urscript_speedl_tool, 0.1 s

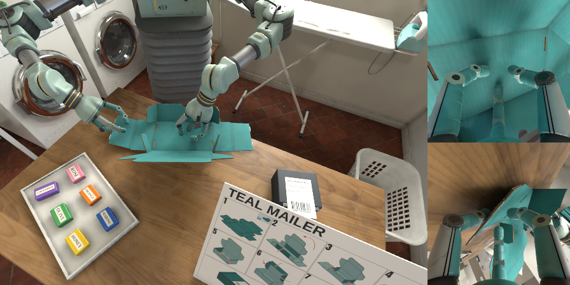R -303 607 493, 71 70 -8, 70 -70 11, 31, tips 0 -23 146, 21 12 147, -20 12 147. L -65 623 490, -39 91 -16, -83 -42 -36, 34, tips 0 25 147, 21 -12 147, -22 -13 147. Base. Camera 1466, 4 81 58, 100 -5 0

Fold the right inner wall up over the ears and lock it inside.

speedl(in_tool([0.000, 0.000, 0.000, 0.00, 0.00, 0.00]), a=5) # right
rq_move(217) # right
set_thumb([0.000, 0.000, 0.000]) # right
set_index([0.000, 0.000, 0.000]) # right
set_middle([0.000, 0.000, 0.000]) # right
speedl(in_tool([0.000, 0.000, 0.000, 0.00, 0.00, 0.00]), a=5) # left
rq_move(185) # left
set_thumb([0.000, 0.000, 0.000]) # left
set_index([0.000, 0.000, 0.000]) # left
set_middle([0.000, 0.000, 0.000]) # left
set_base([0.000, 0.000, 0.00])
